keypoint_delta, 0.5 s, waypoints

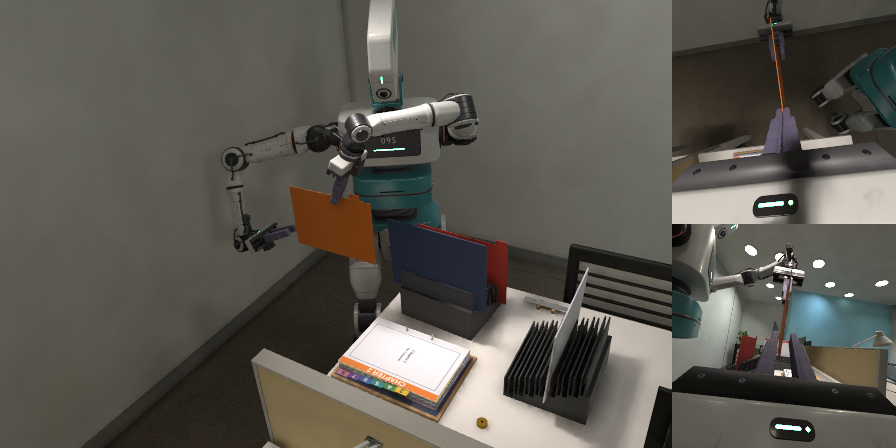R -253 918 1586, 74 -43 -52, -57 0 -82, 20. L -83 760 1471, -33 91 23, 56 0 83, 0. Base. Camera 1891, -5 50 87, 99 11 0

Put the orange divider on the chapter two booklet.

R536479478500502499500502499 L500500500497499496503499504 B500500500
